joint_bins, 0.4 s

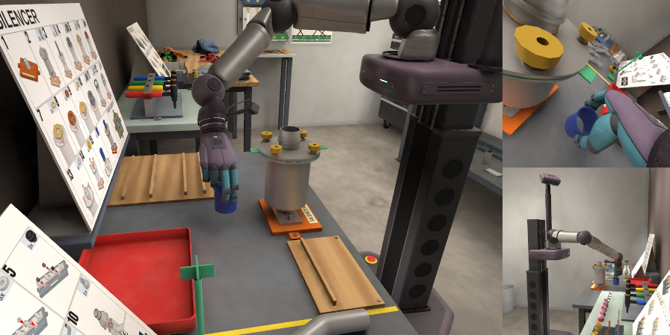R joints 27 91 62 76 -44 44 -74, 552 186 74, 0 0 -100, -14 99 0, 45, tips 15 16 124, 24 76 125, 7 76 125, -10 42 56, -22 42 51. Torso joints 782. Base. Camera 601 894 469, -14 -90 -42, -99 14 2

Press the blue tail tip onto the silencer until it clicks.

141 91 147 154 138 138 157 80 128 128 128 128 128 128 128 128 128 128 128 128 128 128 128 128 128 128 128
